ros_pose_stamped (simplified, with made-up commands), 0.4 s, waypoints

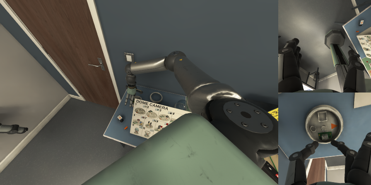R 575 -252 65, 1 -2 -100, -58 81 -2, 33, tips 0 -26 145, 23 102 130, 0 25 147, -23 102 130. L 381 301 467, 0 0 -100, 0 -100 0, 126, tips 0 76 145, 23 -74 147, 0 -74 147, -23 -74 147. Base. Camera 120 -39 758, 53 -32 -78, -52 -86 0
right_pose: {position: {x: 0.5747, y: -0.2518, z: 0.0650}, orientation: {x: 0.305, y: -0.952, z: 0.011, w: 0.001}}
right_gripper: {position: 0.0329}
right_thumb: {thumb_x: 0.0000, thumb_y: -0.0258, thumb_z: 0.1448}
right_index: {index_x: 0.0230, index_y: 0.1023, index_z: 0.1295}
right_middle: {middle_x: 0.0000, middle_y: 0.0248, middle_z: 0.1471}
right_ring: {ring_x: -0.0230, ring_y: 0.1023, ring_z: 0.1295}
left_pose: {position: {x: 0.3811, y: 0.3005, z: 0.4666}, orientation: {x: -1.000, y: 0.000, z: 0.001, w: 0.000}}
left_gripper: {position: 0.1261}
left_thumb: {thumb_x: 0.0000, thumb_y: 0.0757, thumb_z: 0.1449}
left_index: {index_x: 0.0230, index_y: -0.0740, index_z: 0.1466}
left_middle: {middle_x: 0.0000, middle_y: -0.0740, middle_z: 0.1466}
left_ring: {ring_x: -0.0230, ring_y: -0.0740, ring_z: 0.1466}
base: {forward: 0.0000, left: 0.0000, turn_left: 0.000}

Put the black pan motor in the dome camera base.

right_pose: {position: {x: 0.5470, y: -0.3168, z: 0.1050}, orientation: {x: 0.305, y: -0.952, z: 0.008, w: -0.001}}
right_gripper: {position: 0.0322}
right_thumb: {thumb_x: 0.0000, thumb_y: -0.0262, thumb_z: 0.1448}
right_index: {index_x: 0.0230, index_y: 0.1027, index_z: 0.1293}
right_middle: {middle_x: 0.0000, middle_y: 0.0245, middle_z: 0.1462}
right_ring: {ring_x: -0.0230, ring_y: 0.1027, ring_z: 0.1293}
left_pose: {position: {x: 0.3810, y: 0.3010, z: 0.4672}, orientation: {x: -1.000, y: 0.001, z: 0.000, w: 0.000}}
base: {forward: 0.0001, left: 0.0000, turn_left: 0.000}
